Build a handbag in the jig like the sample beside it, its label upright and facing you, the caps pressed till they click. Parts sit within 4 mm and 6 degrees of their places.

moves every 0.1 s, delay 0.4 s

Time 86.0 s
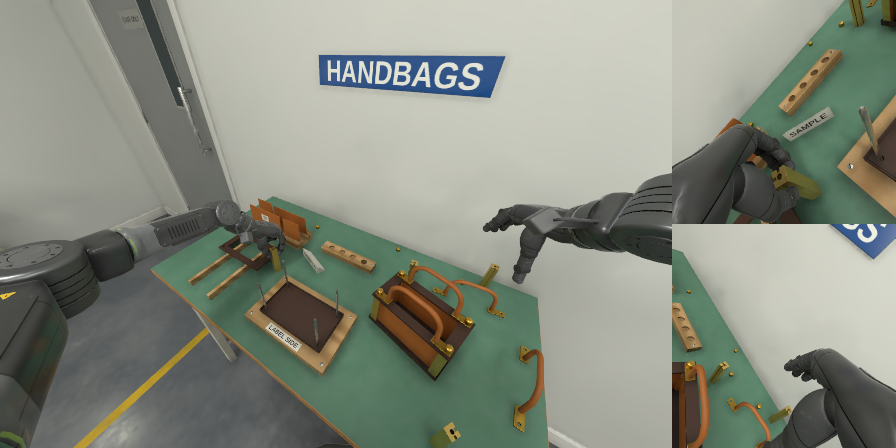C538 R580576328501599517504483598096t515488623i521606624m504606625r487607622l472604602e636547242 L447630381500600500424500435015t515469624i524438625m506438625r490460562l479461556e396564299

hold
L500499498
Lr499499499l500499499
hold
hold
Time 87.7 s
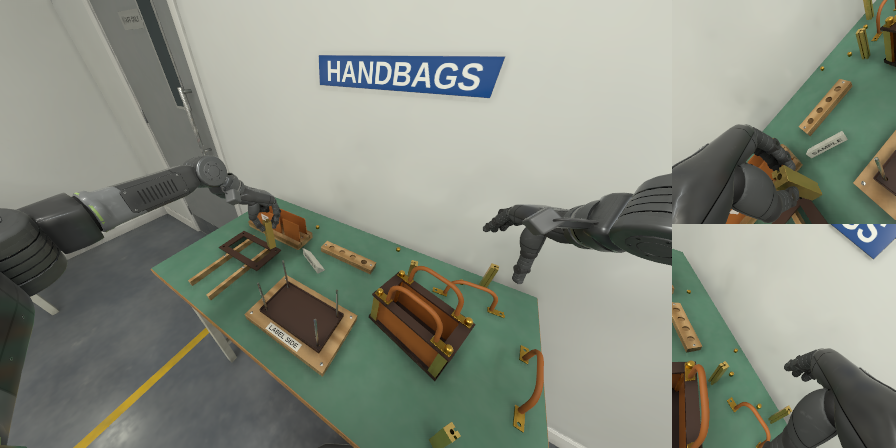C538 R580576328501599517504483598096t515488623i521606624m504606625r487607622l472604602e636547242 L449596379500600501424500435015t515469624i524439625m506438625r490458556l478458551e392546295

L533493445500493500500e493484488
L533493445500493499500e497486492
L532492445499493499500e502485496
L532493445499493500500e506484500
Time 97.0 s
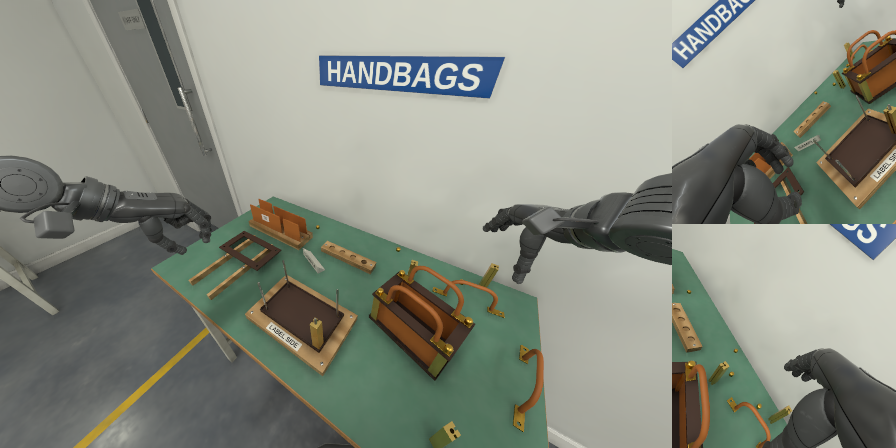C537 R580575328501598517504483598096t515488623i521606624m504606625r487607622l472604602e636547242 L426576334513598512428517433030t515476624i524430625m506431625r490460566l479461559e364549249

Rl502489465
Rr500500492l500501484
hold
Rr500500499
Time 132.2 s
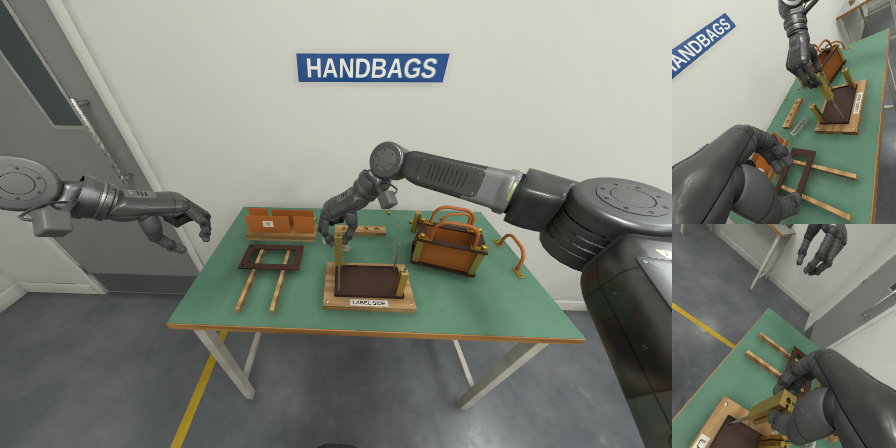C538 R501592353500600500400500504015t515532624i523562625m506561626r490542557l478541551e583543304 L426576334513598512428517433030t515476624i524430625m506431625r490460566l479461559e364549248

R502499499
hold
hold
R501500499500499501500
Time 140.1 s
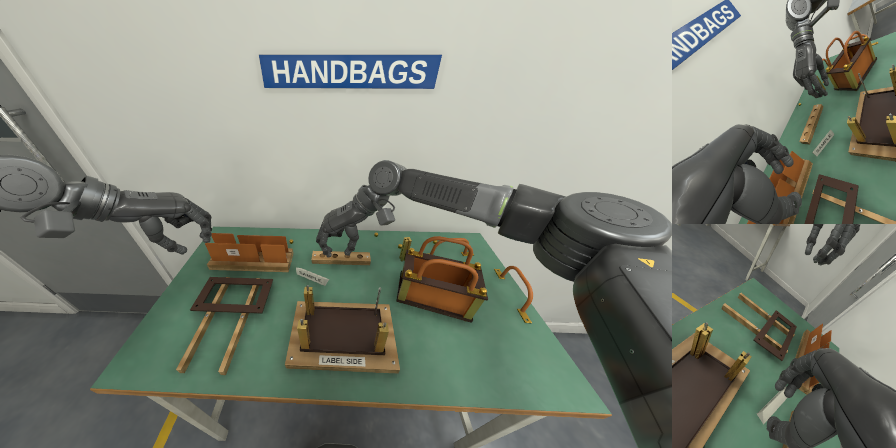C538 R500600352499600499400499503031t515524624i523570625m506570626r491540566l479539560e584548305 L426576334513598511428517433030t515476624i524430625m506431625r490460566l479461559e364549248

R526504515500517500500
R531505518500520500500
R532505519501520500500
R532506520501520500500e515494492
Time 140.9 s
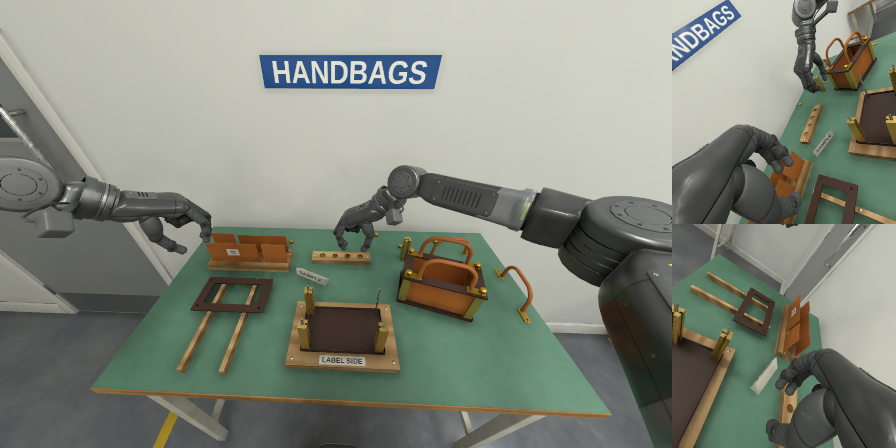C538 R513603361499600499405500531036t515521624i523572625m506573625r491540566l479539560e591548302 L426576334513598512428517433030t515476624i524430625m506431625r490460566l479461559e364549248

R532505520501520500500
R532506520501520500500
R532506520500520500500e501494499
R532506520500521499500
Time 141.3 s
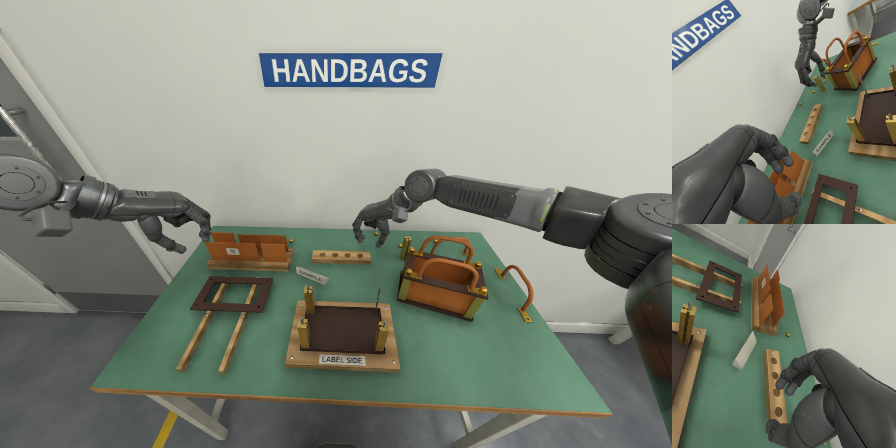C538 R526605369499600499418500558037t515521624i523572625m506573625r491540566l479539560e596544299 L426575334513598511428517433030t515476624i524430625m506431625r490460566l479461559e364549248

R532505520500521499500
R532507519501521500500
R532506520501521500500
R531506519501521500500
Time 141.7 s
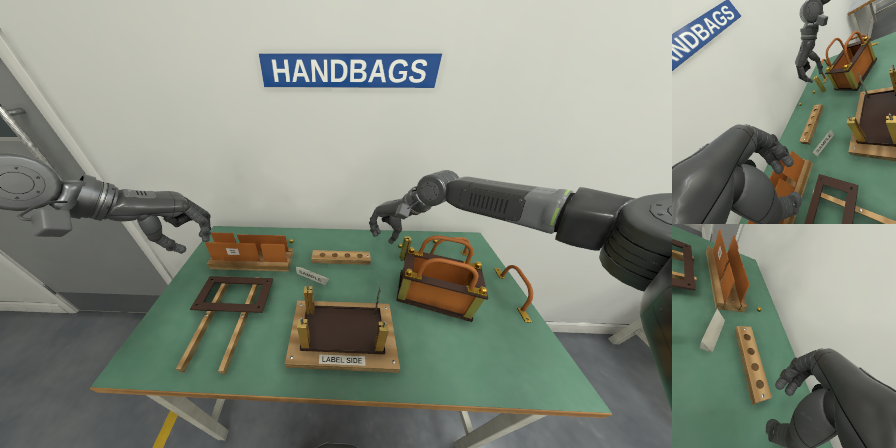C538 R536608377499600499434500575037t515521624i523572625m506573625r491540566l479539560e598544298 L426576334513598512428517433030t515476624i524430625m506431625r490460566l479461559e364549248

R528505518500520499500
R526506516500519499500e491497505
R523508514500517499500e489499506
R518513510501511500500
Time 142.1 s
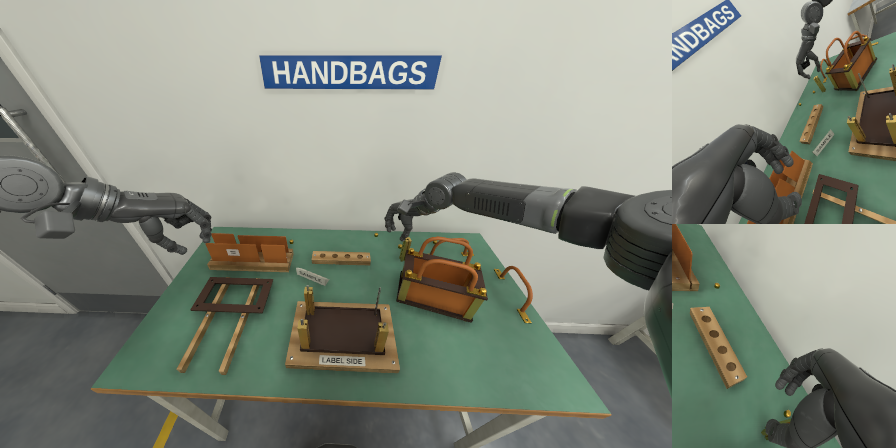C538 R548611385499600500457500591037t515521624i523572625m506573625r491540566l479539560e597543298 L426576334513598512428517433030t515476624i524430625m506431625r490460566l479461559e364549248

R511516506
R506513502500501500500
hold
R501500500
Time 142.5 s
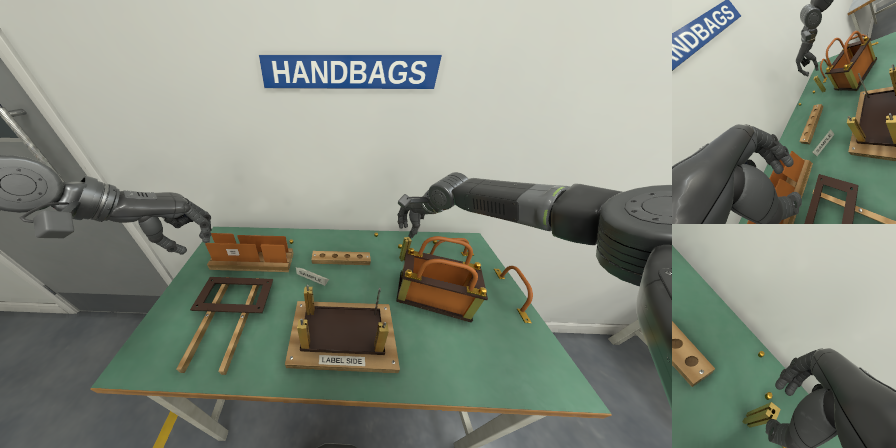C538 R559614392500600500484500599037t515521624i523572625m506573625r491540566l479539560e594543300 L426576334513598511428517433030t515476624i524430625m506431625r490460566l479461559e364549248

R501499499
hold
R501503499
R501510499
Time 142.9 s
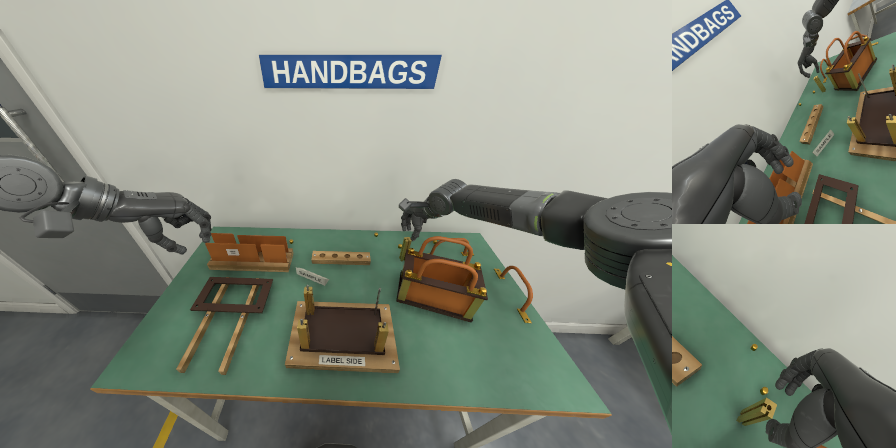C538 R560619393500600500486500599037t515521624i523572625m506573625r491540566l479539560e593545300 L426576334513598512428517433030t515476624i524430625m506431625r490460566l479461559e364549248

R500517499
R500521499
R500521499
R500519499e499516501
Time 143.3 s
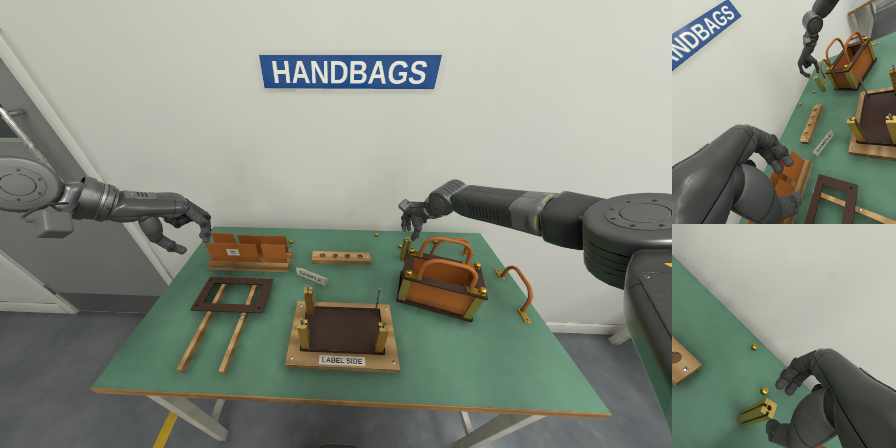C538 R561620393500600500486500599037t515521624i523572625m506573625r491540566l479539560e593546301 L426576334513598512428517433030t515476624i524430625m506431625r490460566l479461559e364549248

R500513499
hold
hold
hold
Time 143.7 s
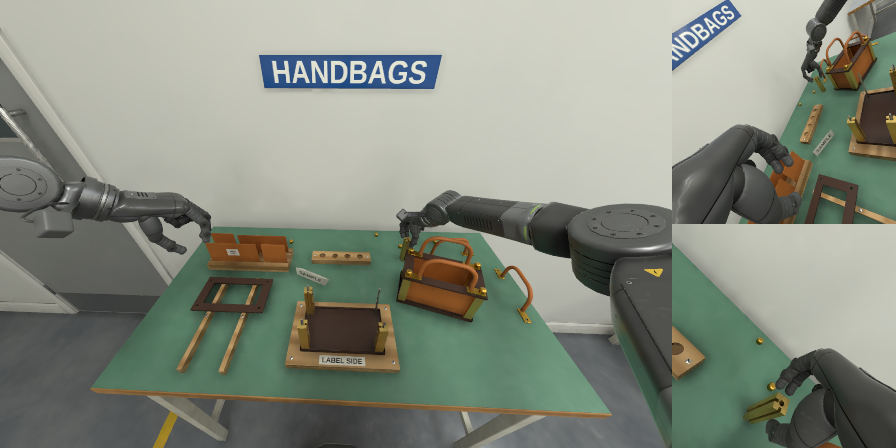C538 R560628393500600500486500599037t515521624i523572625m506573625r491540566l479539560e592551302 L426576334513598512428517433030t515476624i524430625m506431625r490460566l479461559e364549248

Rt500505500i500495500m500496500
hold
Rt500505500i500495500m500496500
Rt500504500i500495500m500496500
Rt500503500i500495500m500496500
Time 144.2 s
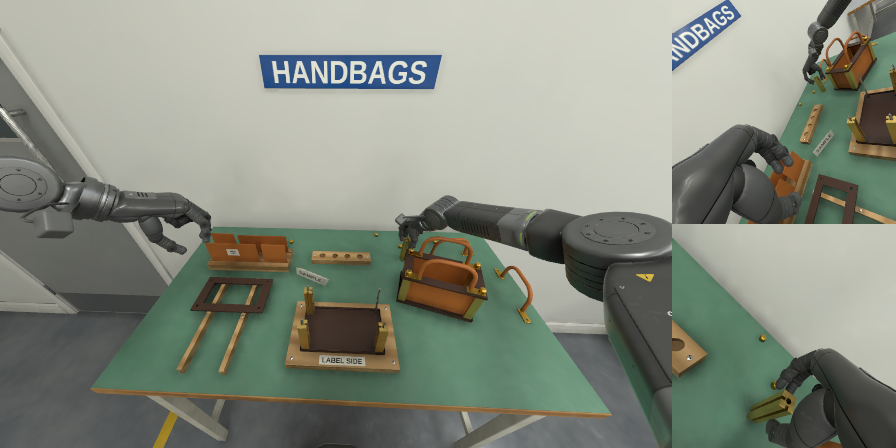C538 R560630393500600500486500599036t515521624i523572625m506572625r491540566l479539560e592553302 L426576334513598512428517433030t515476624i524430625m506431625r490460566l479461559e364549248

Rt500503500i500494500m500496500
Rt500504500i500494500m500496500
Rt500504500m500496500
Rt500499500i500500499m500496500
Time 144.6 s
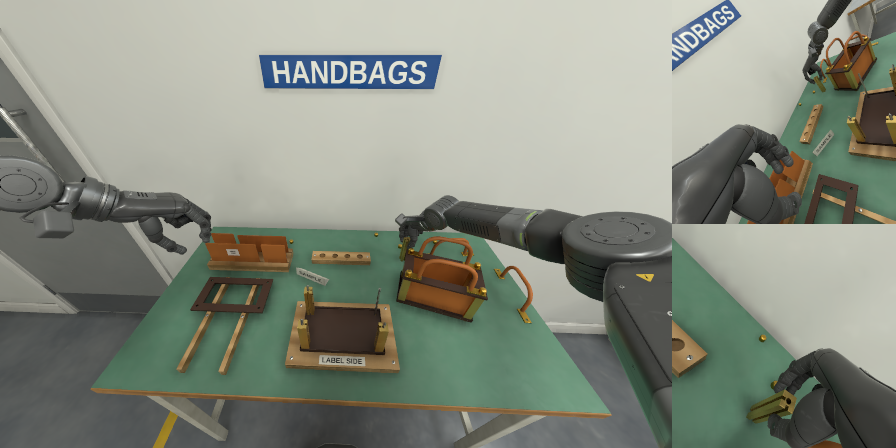C538 R560630393500600500486500599023t515527624i524565626m506567625r491540566l479539560e592553302 L426576334513598512428517433030t515476624i524430625m506431625r490460566l479461559e364549248

Rm500498500
Rt501507499i499495499l500500499
Rt501513497i499492499m500498499r500500497l500500498
Rt501516496i499491498m500496498l501500497
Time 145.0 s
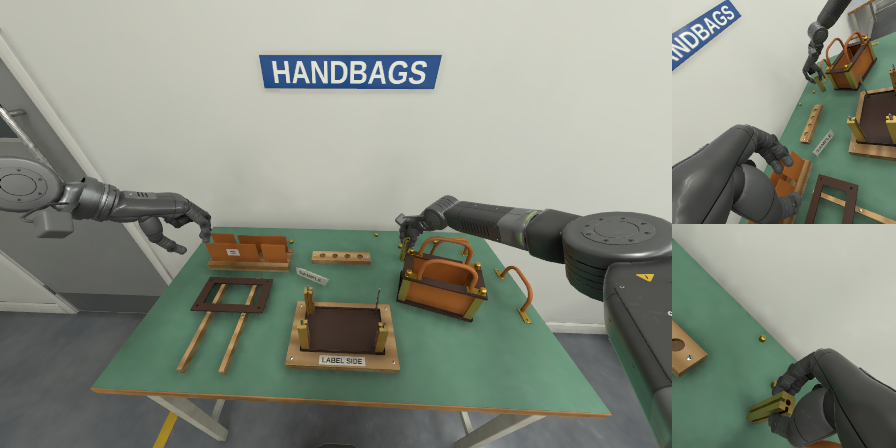C538 R560630393500600500486500599018t514529625i524560626m506562625r491540566l479539560e592553302 L426576334513598512428517433030t515476624i524430625m506431625r490460566l479461559e364549248

Rr500500497
Rt502514496r500500497l501500497
Rm500495498
Rr499500497l500500498
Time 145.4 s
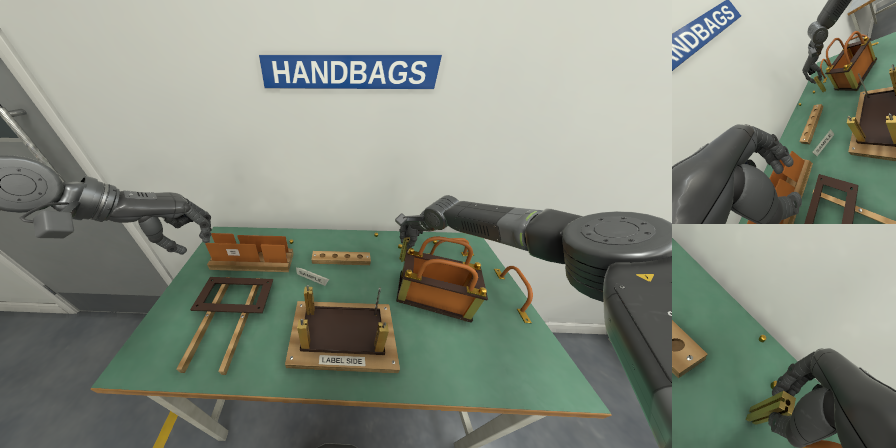C538 R560630393500600500486500599016t514530624i524559626m506561625r491540564l479539558e592553302 L426576334513598512428517433030t515476624i524430625m506431625r490460566l479461559e364549248

Rt503513496r499500497l500500498
hold
R501497499r500501498l500501498
R501487499
R501473499
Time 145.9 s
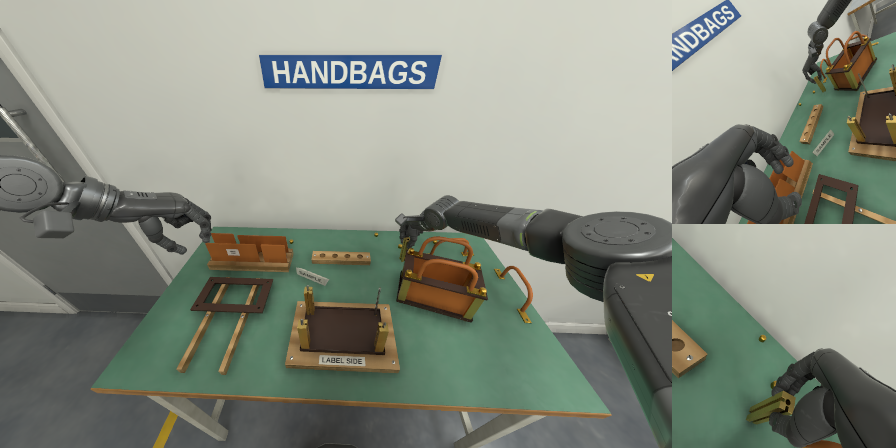C538 R560630393500600500486500599015t514530624i524559626m507561625r490540560l479539554e592553302 L426576334513598512428517433030t515476624i524430625m506431625r490460566l479461559e364549248

R501455500r500501499l500501499
R501443499
R501437499e505469493 Le500500500
R499437496i498491497r500501499l500501499e504468491
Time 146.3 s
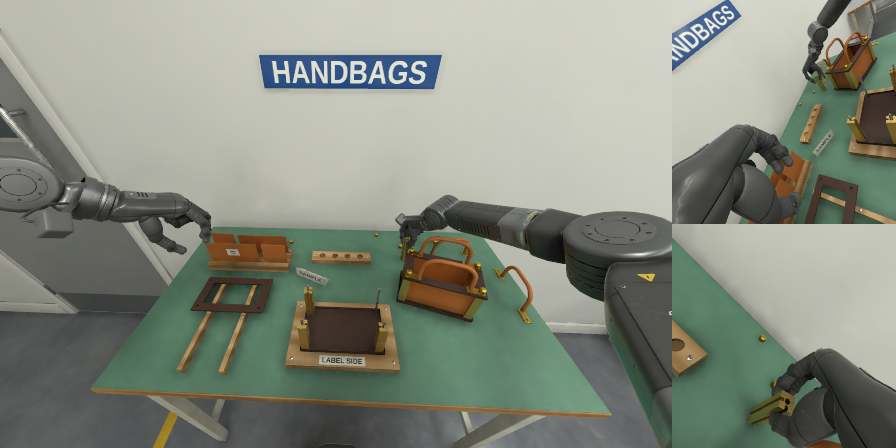C538 R560629393500600499486501599015t515530624i524559626m507561625r490540558l479540552e592553301 L426576334513598511428517433030t515476624i524430625m506431625r490460566l479461559e364549248

R494441488500501500500e505466489
R488449477500502500500e508466486
R480464463500503500500e512468482
R474478453500504500500e512469480
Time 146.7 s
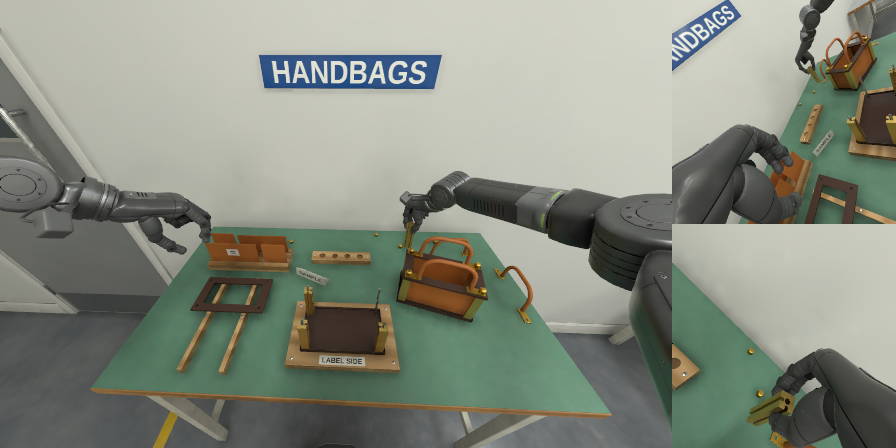C538 R560611393500600500486500599015t515530624i524559626m507561625r490541557l478541552e595544299 L426576334513598512428517433030t515476624i524430625m506431625r490460566l479461559e364549248

R470491446500505500500e510473481
R470495445500505500500e506475483
R469497445499505501500e503479486
R469497446499505501500e499480489
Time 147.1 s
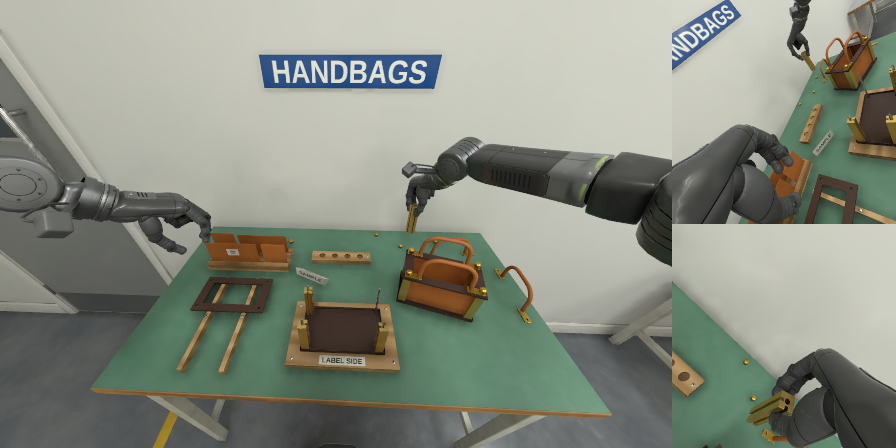C538 R556591386500600500488500599015t515530624i524559626m507561625r490542556l478542551e598531294 L426576334513598511428517433030t515476624i524430625m506431625r490460566l479461559e364549248

R469497446499505500500
R469497446499504500500
R469498446499504500500
R472500450500505500500e486484499
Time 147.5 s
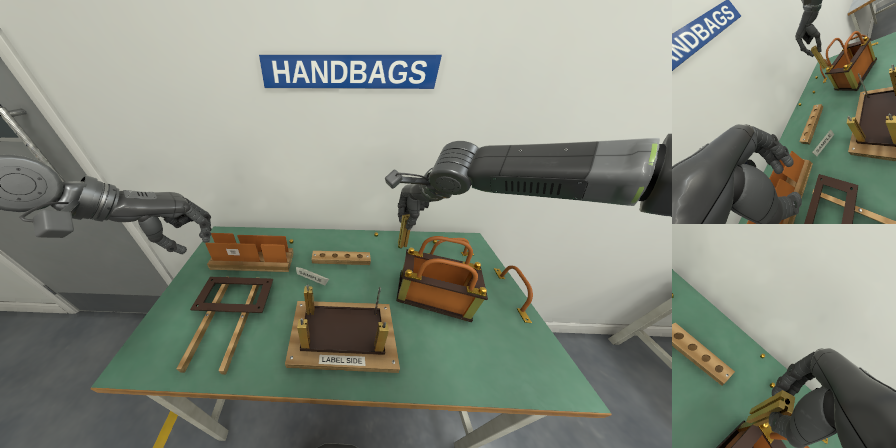C538 R543588364500600501495499600015t515530624i524559626m507561625r490542556l478542551e601519286 L426576334513598511428517433030t515476624i524430625m506431625r490460566l479461559e364549248

R480507463e486489502
R489514478e489497505
R496512491
R500506497
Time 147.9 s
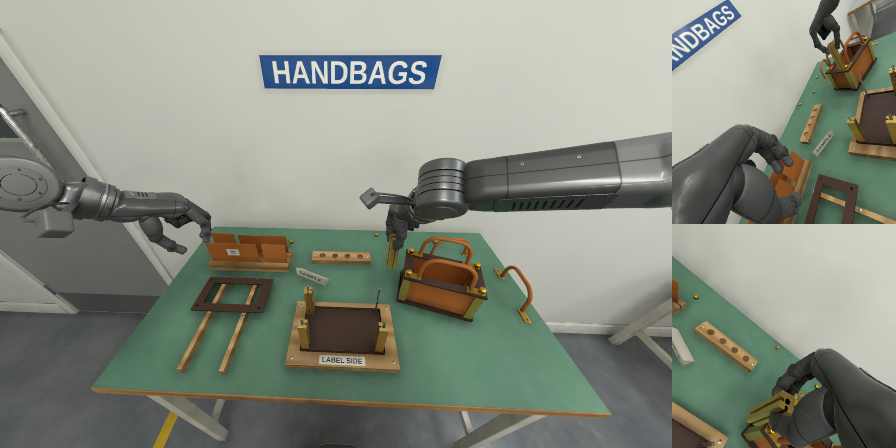C538 R533588346500600500500500600015t515530624i524559626m507561625r490542556l478542551e599515285 L426576334513598512428517433030t515476624i524430625m506431625r490460566l479461559e364549249

R501500500499500501500
hold
hold
hold
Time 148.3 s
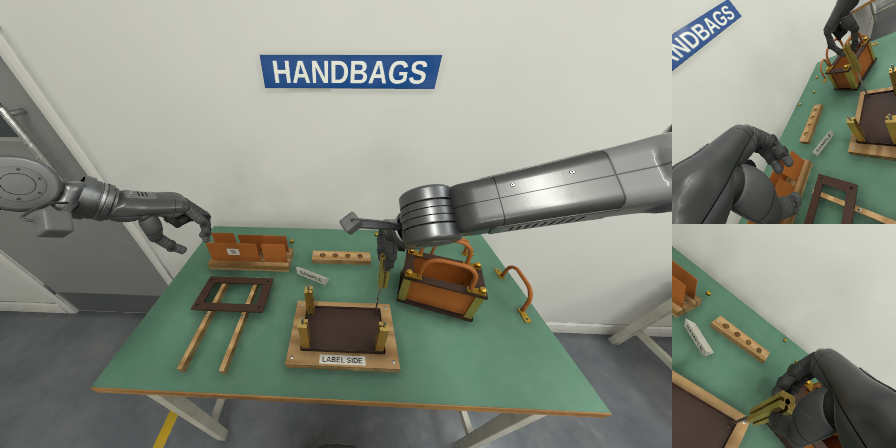C538 R527591335500600501503499600015t515530624i524559626m507561625r490542556l478542551e595512286 L426576334513598512428517433030t515476624i524430625m506431625r490460566l479461559e364549249

hold
hold
R501500500
hold
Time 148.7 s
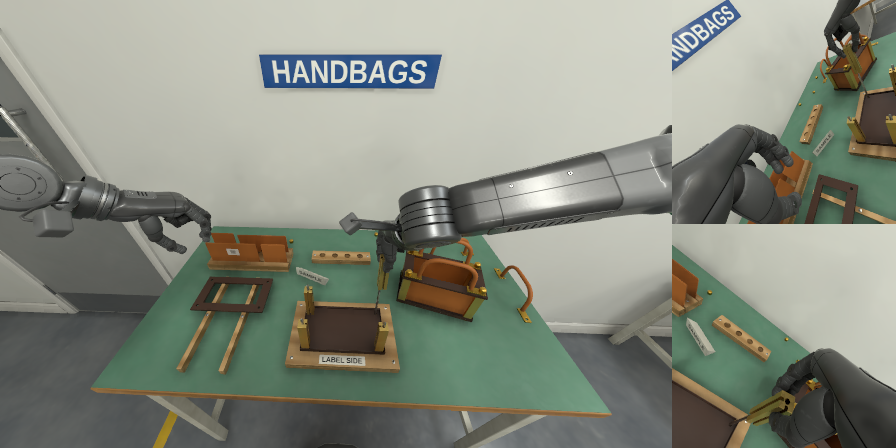C538 R527592335500600500503500600015t515530624i524559626m507561625r490542556l478542551e595512286 L426576334513598512428517433030t515476624i524430625m506431625r490460566l479461559e364549249

hold
R501499500
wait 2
R502499499501502501500t503512497i498490496m499496498r499501500
R502500499502504501500
R502500499502506502500
R502501499501506502500
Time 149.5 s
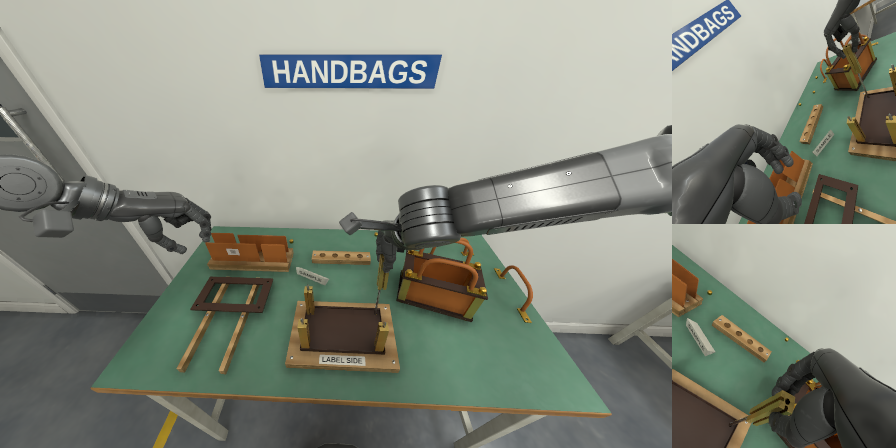C538 R527592336500600500503500600015t515530624i524559626m507561625r490542556l478542551e595513286 L426576334513598512428517433030t515476624i524430625m506431625r490460566l479461559e364549249

R501502499501504502500
R501505499
R501506499
R501506500
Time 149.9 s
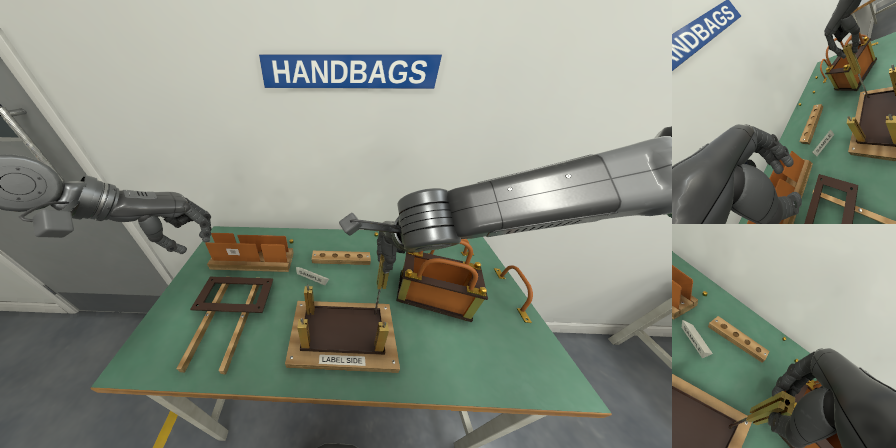C538 R527592336498600502509498600015t515530624i524559625m506561625r490543556l478542551e595513287 L426576334513598512428517433030t515476624i524430625m506431625r490460566l479461559e364549249

hold
hold
R501499499
hold
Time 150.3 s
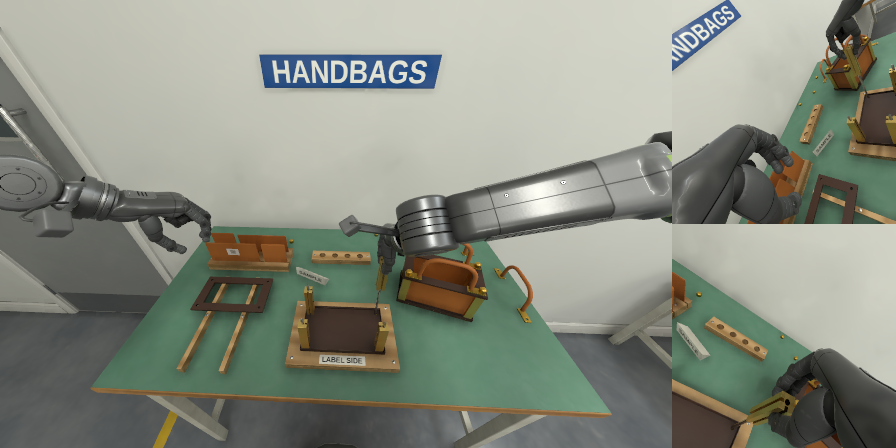C538 R527594336497600503511498599015t515530624i524559625m506561624r490543556l478542551e595514288 L426576334513598512428517433030t515476624i524430625m506431625r490460566l479461559e364549249

hold
R501512500
R501526500e494511511
R501540499
R501545500
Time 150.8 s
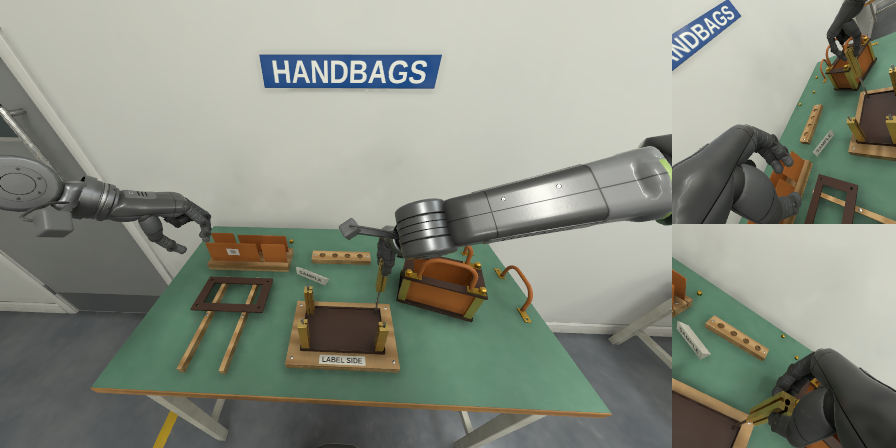C538 R527595336497600502511498599015t515530624i524559625m506561624r490543556l478542551e595514288 L426576334513598512428517433030t515476624i524430625m506431625r490460566l479461559e364549249

R501546499e497539520
R501543500500500499500e500540518
R501532499e501530512
R501522500500500500500t501510498i499493498m500498500e499517507
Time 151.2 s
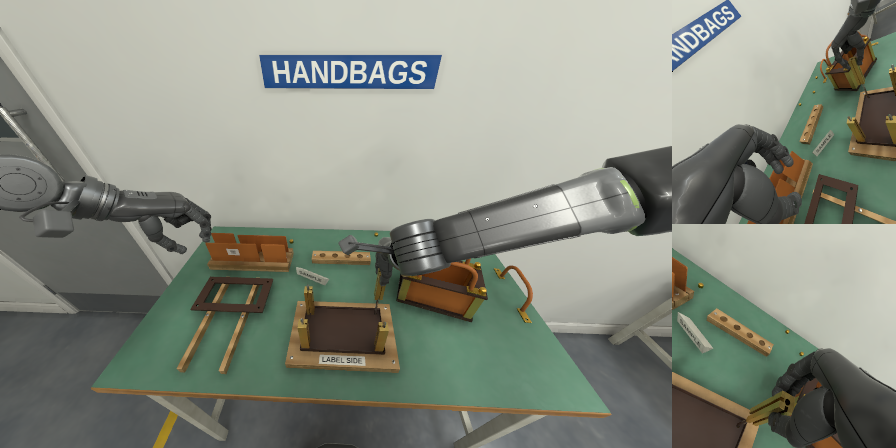C538 R527608336497600502511498599015t515530624i524559625m506561624r490543556l478542551e593521293 L426576334513598512428517433030t515476624i524430625m506431625r490460566l479461559e364549249

R501511499t500503499i500498499m500499500
Rt500499500i500501500m500501500
R501499499i500501500
Rt501499500i500502500m500502500
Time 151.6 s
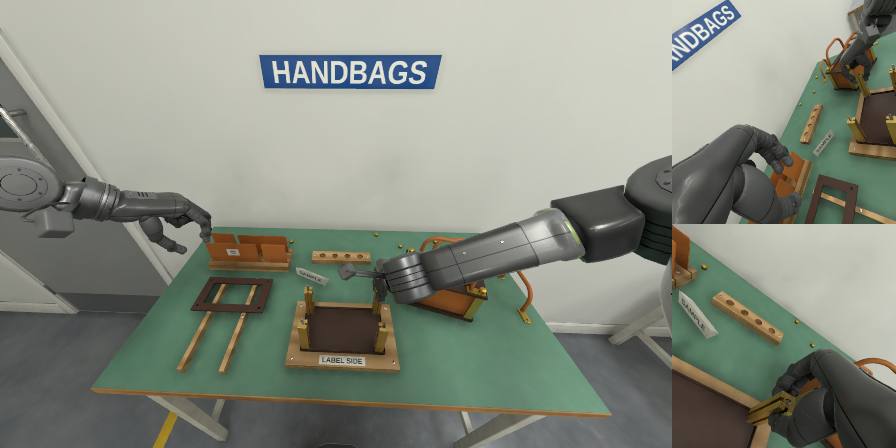C538 R527621336498600502511498599016t515529624i524559625m506561625r490543556l478542551e593532298 L426576334513598512428517433030t515476624i524430625m506431625r490460566l479461559e364549248

Rt500498500i500502500m500503500
Rt500495500i500507500m500506500r500499501l500499501
Rt500495500i499509500m500506500r500498504
Rt500498500r500499504l501498505
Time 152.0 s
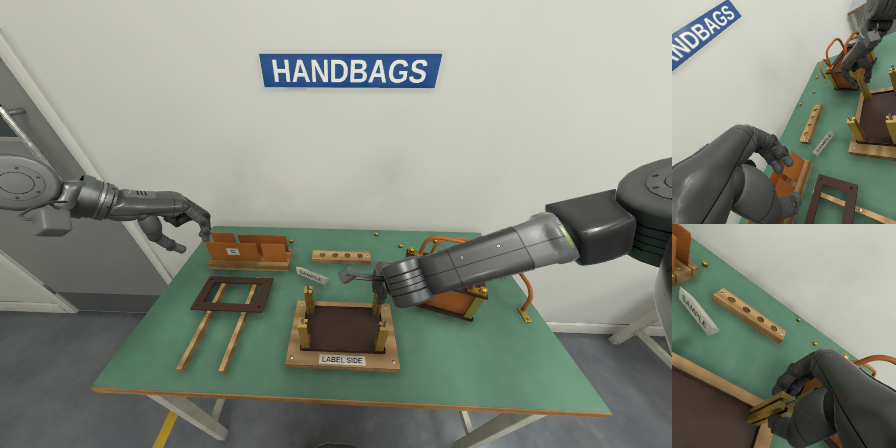C538 R527622336497600502511498599019t515527625i524561626m506562625r490543556l478542551e592533298 L426575334513598512428517433030t515476624i524430625m506431625r490460566l479461559e364549249

Ri500503500r500499507l501499504
hold
Rr500499504l500500502
Rr500500502
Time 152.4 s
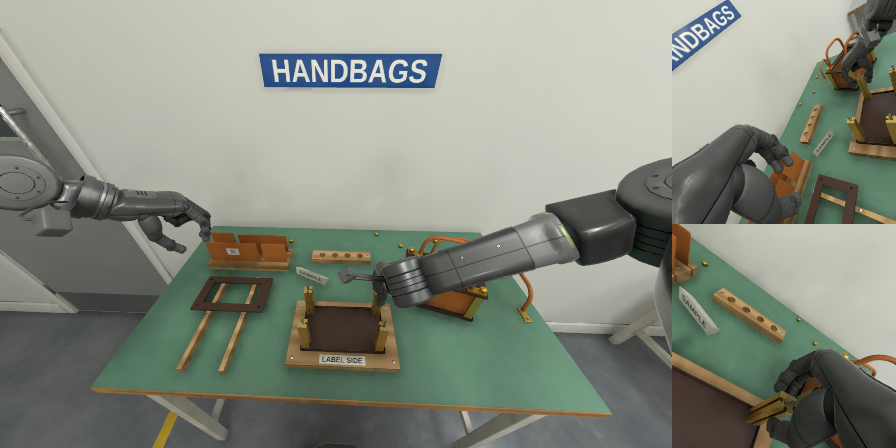C538 R527622336497600502511498599032t515523625i524569626m506569625r490541559l478540553e592533298 L426575334513598512428517433030t515476624i524430625m506431625r490460566l479461559e364549248

Rl500500502
Rr500500501
Rl501500502
R501493499 L500503504500498500500t500496500i500504500m501504500
R501481499 L498510513500494500500i499502500m500501500
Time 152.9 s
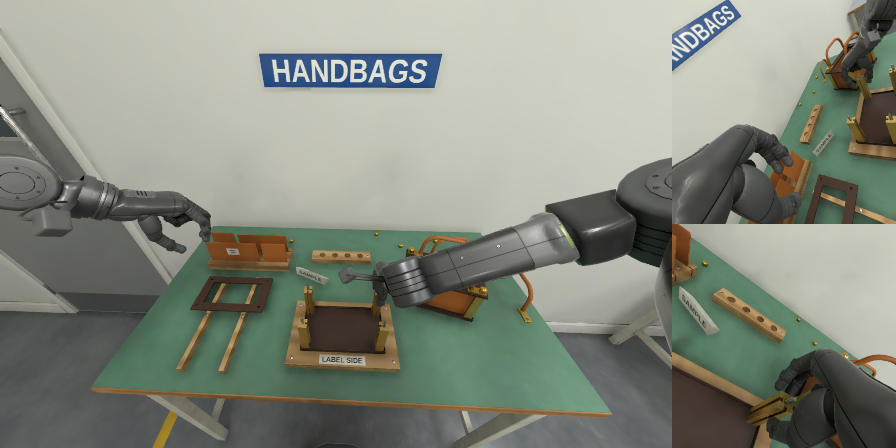C538 R527622336497600502511498599032t515523625i524570626m506569625r490540565l478540557e592533298 L426575334513598512428517433030t515476624i524430625m506431625r490460566l479461559e364549248

R506470499500498500500 L495519524500489500500t500499500i500502500m500501500
R516465497501495500500e523478478 L492527535500484500500t500499500i500501500m500501500
R527466495502490500500e539485468 L490533542500481500500t500494498i500504499m500503499r500500499l500500499
R535467494503485501500e552497458 L489535545500480501500t500499500i500501500m500499500r499500500l500501500
R540470493503482501500e559511450 L489536546500479501500t500496500i500502500m500501500r500500499l500500499
